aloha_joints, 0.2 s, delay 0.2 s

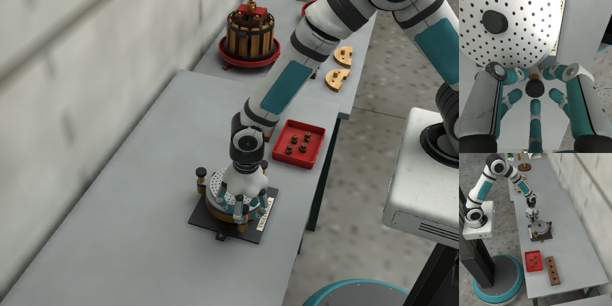R joints -22 34 119 1 27 -111, 474 174 113, 0 0 -100, -68 74 1, 46, tips 0 -31 146, 30 -10 147, 18 25 147, -18 25 146, -29 -9 146. Torso joints 833. Base. Camera 230 870 1010, 27 -67 -69, -92 -39 2
[-0.392, 0.599, 2.079, 0.013, 0.463, -1.935, 0.29, 0.000, -0.031, 0.146, 0.030, -0.010, 0.147, 0.018, 0.025, 0.147, -0.018, 0.025, 0.146, -0.029, -0.009, 0.146, 0.833, 0.000, 0.000, 0.000]

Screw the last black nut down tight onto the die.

[-0.396, 0.598, 2.080, -0.005, 0.460, -2.767, 0.15, 0.000, -0.021, 0.146, 0.020, -0.007, 0.147, 0.012, 0.017, 0.147, -0.012, 0.016, 0.146, -0.020, -0.006, 0.146, 0.833, 0.000, 0.000, 0.000]
